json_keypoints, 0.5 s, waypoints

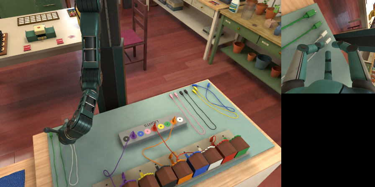R 446 -101 898, -66 -32 -68, -69 63 37, 25, tips 0 -20 152, 18 10 152, -18 11 153. Base. Camera 1017 252 1708, -72 -1 -70, -2 100 0
{"arm": {"points": [524.4, -63.0, 979.6, 460.8, -115.3, 889.5, 430.2, -87.1, 905.9], "thumb": [0.0, -20.3, 152.4], "index": [17.9, 10.4, 152.3], "middle": [-18.2, 10.5, 152.5]}, "base": [0.0, 0.0, 0.000]}

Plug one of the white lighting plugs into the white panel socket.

{"arm": {"points": [512.1, -68.4, 962.3, 441.0, -125.7, 881.4, 411.7, -97.3, 899.3], "thumb": [0.0, -20.2, 152.4], "index": [18.1, 10.3, 152.3], "middle": [-18.7, 11.0, 152.8]}, "base": [0.1, 0.0, 0.000]}
